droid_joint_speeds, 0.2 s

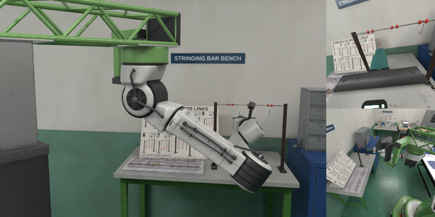R joints 68 58 -98 111 19 -2 -142, 938 46 1079, 73 68 4, 68 -73 0, 0. Torso joints 427. Base. Camera -325 -743 1337, 69 71 -14, 71 -70 0

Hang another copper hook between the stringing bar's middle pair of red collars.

[-0.27, -0.27, 0.54, -0.30, -0.15, -0.05, -0.04, 1.00, 0.000, 0.000, 0.000, 0.00]
